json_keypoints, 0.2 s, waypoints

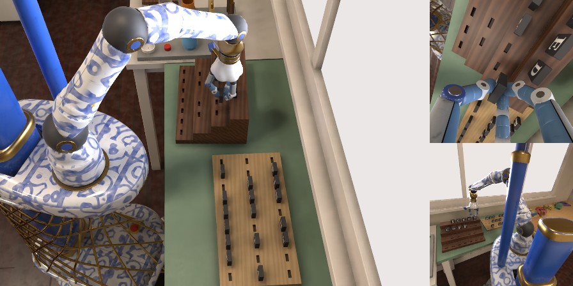R 365 351 184, -8 -3 -100, 94 33 -8, 7, tips 0 -17 147, 6 6 144, -6 6 144. Base. Camera 638 -535 1218, -19 55 -81, 94 33 1
{"arm": {"points": [373.7, 354.8, 304.1, 352.0, 346.7, 185.5, 377.0, 355.5, 183.4], "thumb": [0.0, -16.9, 146.7], "index": [6.0, 6.0, 144.4], "middle": [-6.0, 6.0, 144.5]}, "base": [0.0, 0.0, 0.000]}

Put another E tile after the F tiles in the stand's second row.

{"arm": {"points": [353.2, 385.9, 291.8, 334.2, 379.5, 173.0, 353.5, 386.3, 171.3], "thumb": [0.0, -4.0, 140.1], "index": [-3.8, -2.2, 137.5], "middle": [3.4, -2.2, 138.2]}, "base": [0.0, -0.1, 0.000]}
